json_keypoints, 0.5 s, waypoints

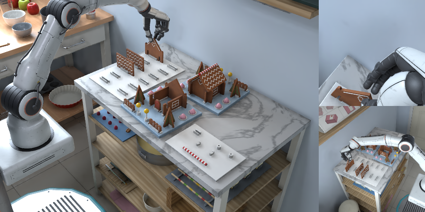R 837 152 130, 0 0 -100, 100 2 0, 20, tips 21 46 177, 34 87 178, 9 87 178, -14 57 94, -31 55 85. Base. Camera -324 -1167 1031, 54 59 -61, 74 -67 1
{"arm": {"points": [836.6, 151.9, 250.4, 817.3, 151.5, 130.3, 856.9, 152.2, 130.5], "thumb": [21.4, 46.0, 176.7], "index": [33.7, 87.1, 178.5], "middle": [9.1, 86.7, 178.0], "ring": [-14.2, 57.1, 93.9], "little": [-30.7, 55.5, 84.8]}, "base": [0.0, 0.0, 0.000]}

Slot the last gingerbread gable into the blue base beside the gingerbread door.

{"arm": {"points": [836.0, 152.6, 224.1, 816.9, 152.3, 104.0, 856.3, 152.9, 104.2], "thumb": [21.6, 46.1, 176.7], "index": [33.6, 86.9, 177.6], "middle": [9.1, 86.3, 178.3], "ring": [-14.5, 57.2, 93.2], "little": [-30.1, 55.5, 84.0]}}
